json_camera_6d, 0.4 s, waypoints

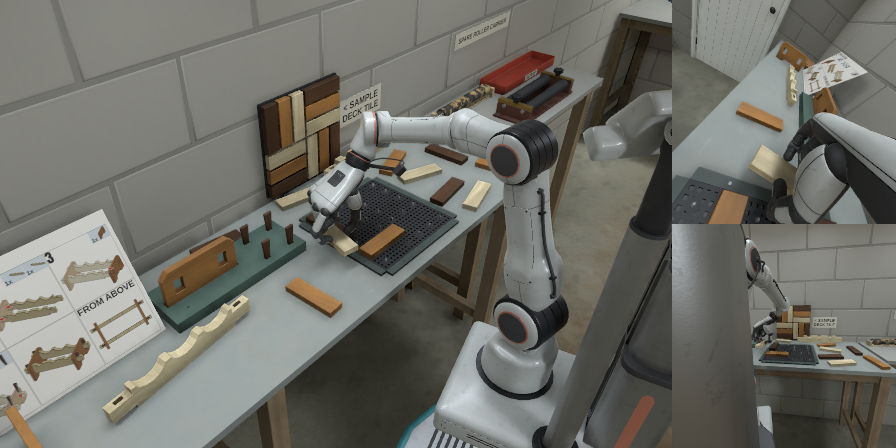R 2 37 1389, 2 81 59, -82 35 -46, 21, tips 24 36 155, 24 92 158, 9 63 90, -14 60 80, -31 60 72. Base. Camera 1787, -1 -79 -61
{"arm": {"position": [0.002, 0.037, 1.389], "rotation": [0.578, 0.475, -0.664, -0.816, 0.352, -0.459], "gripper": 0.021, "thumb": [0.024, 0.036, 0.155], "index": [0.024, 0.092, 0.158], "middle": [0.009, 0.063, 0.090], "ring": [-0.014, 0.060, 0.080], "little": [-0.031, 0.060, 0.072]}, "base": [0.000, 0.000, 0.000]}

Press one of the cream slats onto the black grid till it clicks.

{"arm": {"position": [0.041, -0.041, 1.493], "rotation": [0.691, 0.390, -0.609, -0.722, 0.421, -0.549], "gripper": 0.006, "thumb": [0.025, 0.049, 0.150], "index": [0.026, 0.080, 0.152], "middle": [0.009, 0.063, 0.090], "ring": [-0.015, 0.060, 0.080], "little": [-0.030, 0.060, 0.072]}, "base": [0.000, 0.000, 0.000]}
